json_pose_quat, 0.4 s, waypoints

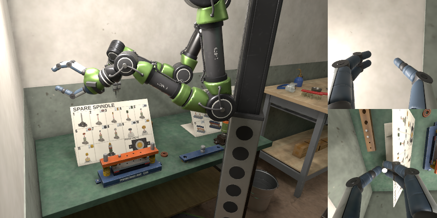R 559 -122 1119, 3 -13 -99, -67 73 -11, 4, tips 0 -10 145, 12 11 146, -12 12 146. L 512 355 1284, 95 29 4, 4 1 -100, 50, tips 0 35 145, 12 -33 146, -12 -33 147. Base. Camera -31 983 1489, 25 -90 -37, -96 -28 4
{"right": {"position": [0.559, -0.122, 1.119], "rotation": [0.011, 0.359, -0.931, 0.065], "gripper": 0.004, "thumb": [0.000, -0.010, 0.145], "index": [0.012, 0.011, 0.146], "middle": [-0.012, 0.012, 0.146]}, "left": {"position": [0.512, 0.355, 1.284], "rotation": [0.581, -0.556, 0.411, -0.429], "gripper": 0.050, "thumb": [0.000, 0.035, 0.145], "index": [0.012, -0.033, 0.146], "middle": [-0.012, -0.033, 0.147]}, "base": [0.000, 0.000, 0.000]}

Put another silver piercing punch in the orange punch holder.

{"right": {"position": [0.482, 0.000, 1.077], "rotation": [0.004, 0.402, -0.914, 0.043], "gripper": 0.001, "thumb": [0.000, -0.008, 0.145], "index": [0.012, 0.009, 0.146], "middle": [-0.012, 0.011, 0.145]}, "left": {"position": [0.512, 0.355, 1.285], "middle": [-0.012, -0.033, 0.146]}}
